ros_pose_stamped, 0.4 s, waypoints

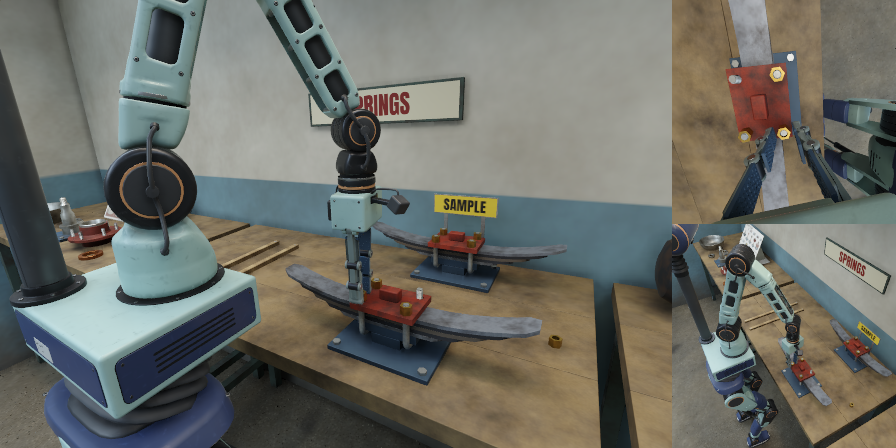R 277 -179 127, 0 1 -100, -99 -16 0, 30. Base. Camera -233 -484 431, 79 54 -29, 55 -83 -6
pose: {position: {x: 0.2773, y: -0.1789, z: 0.1271}, orientation: {x: -0.760, y: 0.650, z: 0.004, w: 0.001}}
gripper: {position: 0.0303}
base: {forward: 0.0000, left: 0.0000, turn_left: 0.000}

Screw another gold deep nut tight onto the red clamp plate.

pose: {position: {x: 0.2775, y: -0.1788, z: 0.1275}, orientation: {x: -0.894, y: 0.448, z: 0.004, w: 0.003}}
base: {forward: -0.0001, left: 0.0009, turn_left: 0.000}
